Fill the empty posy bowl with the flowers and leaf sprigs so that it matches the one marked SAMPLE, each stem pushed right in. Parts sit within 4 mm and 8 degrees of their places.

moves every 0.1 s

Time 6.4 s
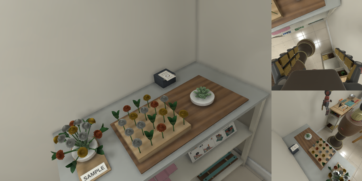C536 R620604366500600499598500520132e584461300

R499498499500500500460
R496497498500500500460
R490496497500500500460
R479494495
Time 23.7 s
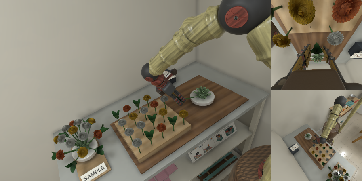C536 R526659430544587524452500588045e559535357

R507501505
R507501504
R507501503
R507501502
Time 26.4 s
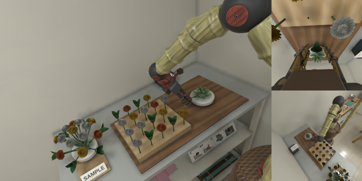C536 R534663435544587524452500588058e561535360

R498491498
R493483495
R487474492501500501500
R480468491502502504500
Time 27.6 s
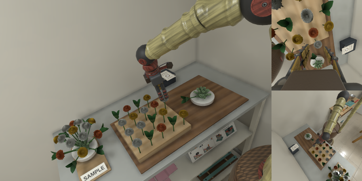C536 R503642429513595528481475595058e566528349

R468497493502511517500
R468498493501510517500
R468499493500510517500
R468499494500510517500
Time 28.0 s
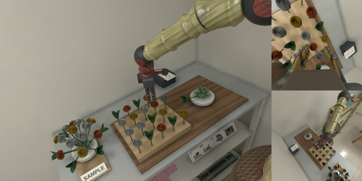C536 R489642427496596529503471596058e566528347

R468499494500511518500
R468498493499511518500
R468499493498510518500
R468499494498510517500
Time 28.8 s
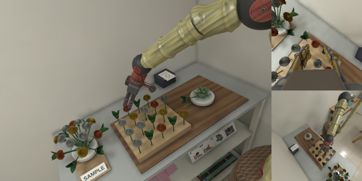C536 R461642423460586532542486590058e564530346

R464501492496509516500
R463503492496507514500
R464504493497504511500
R471505494498502507500
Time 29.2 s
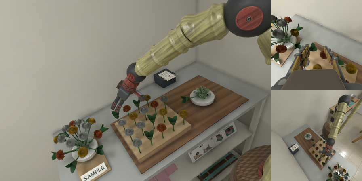C536 R446644420449580532551498586058e558533348

R480503496
R489501496
R496499498
hold
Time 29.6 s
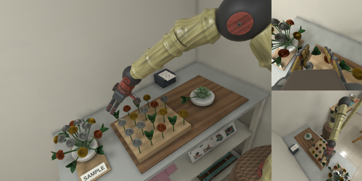C536 R441645420448579532552499586058e554535349

hold
hold
hold
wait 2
R501503498
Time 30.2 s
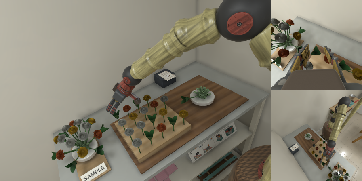C536 R441645420448579532552500586058e554535349

R500510497
R500519497500501501500
R500523498
R501519498
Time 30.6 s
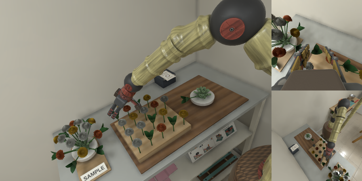C536 R441653419448579532552500585058e551537350

R502512499
R502504499
hold
hold
R501498499500500500472
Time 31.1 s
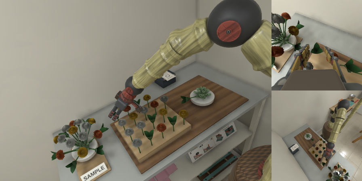C536 R441656419447579532552500585058e550539351

hold
hold
hold
hold
hold
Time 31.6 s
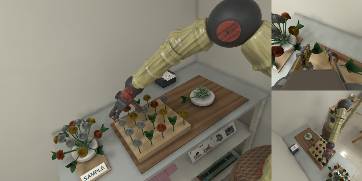C536 R441656419447579532552500585046e550539351

hold
hold
hold
hold
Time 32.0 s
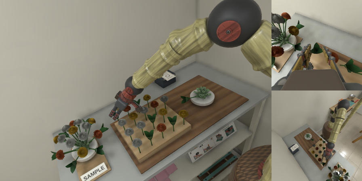C536 R441656419447579532552500585045e550539351

R502497500
R502493500
R502486499
R501475499
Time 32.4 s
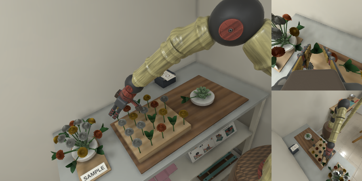C536 R441654419447579532552500585045e551538351

R501465499
R503455500
R506449501
R510445504500500499500
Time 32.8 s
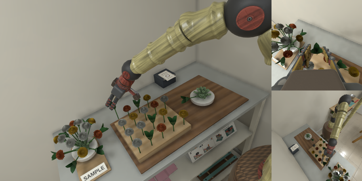C536 R442635419447579532552500585045e558532347

R515448507499500498500
R519455512498500496500
R523466516496500493500
R527477521495500491500
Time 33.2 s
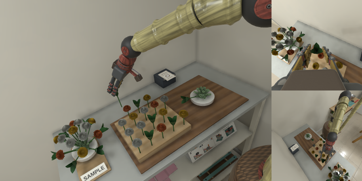C536 R450618424453583529552500585045e565528345

R530488524494501488500
R533500528492501485500
R535507532491501483500
R537513533491501483500
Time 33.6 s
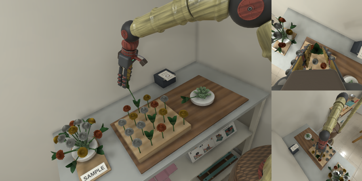C536 R464619436471594518553500585045e562530353

R538516533491501482500
R538518532491501482500
R539519532491501482500
R540521532492501482500
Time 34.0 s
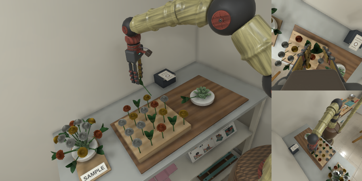C536 R479626449494600505553499585045e556538367

R541522531492501481500
R541524531491501481500
R542525531491502482500
R543527530492501482500
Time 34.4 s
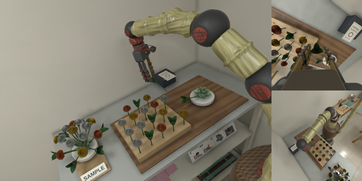C536 R496636462519598492554497584045e549552383

R543527529492501482500
R544528526493501483500
R543528525493501485500
R541527521495500488500
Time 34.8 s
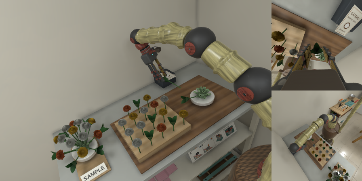C536 R513647473539590480554495584045e546568398

R537526517497500492500
R529525510499500495500
R521524504499500497500
R515518498
